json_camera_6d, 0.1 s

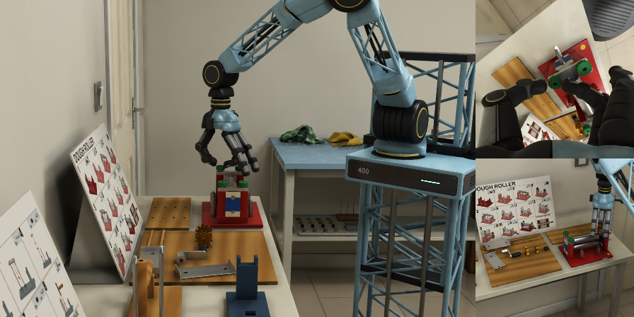R -53 21 1838, -1 98 21, 86 11 -49, 26, tips 0 -26 158, 30 105 171, 0 23 161, -30 106 171. Base. Camera 1404, 2 -98 -21
{"arm": {"position": [-0.053, 0.021, 1.838], "rotation": [0.502, -0.173, 0.847, 0.865, 0.114, -0.489], "gripper": 0.026, "thumb": [0.000, -0.026, 0.158], "index": [0.030, 0.105, 0.171], "middle": [0.000, 0.023, 0.161], "ring": [-0.030, 0.106, 0.171]}, "base": [0.000, 0.000, 0.000]}

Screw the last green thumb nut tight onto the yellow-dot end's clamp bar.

{"arm": {"position": [-0.053, 0.021, 1.838], "rotation": [0.460, -0.179, 0.870, 0.888, 0.106, -0.448], "gripper": 0.027, "thumb": [0.000, -0.027, 0.158], "index": [0.030, 0.121, 0.160], "middle": [0.000, 0.024, 0.160], "ring": [-0.030, 0.122, 0.159]}, "base": [0.000, 0.000, 0.001]}
